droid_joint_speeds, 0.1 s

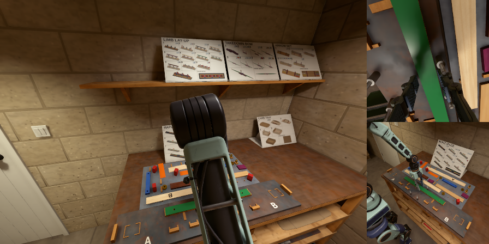R joints -17 27 -28 125 -4 29 85, 412 -117 52, -1 -24 -97, 100 0 -1, 44. Torso joints 418. Base. Camera 10 113 691, 90 -21 -39, -23 -97 0

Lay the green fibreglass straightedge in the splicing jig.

[-0.01, -0.01, 0.00, 0.01, -0.01, 0.00, 0.01, 0.65, 0.000, 0.000, 0.000, 0.00]
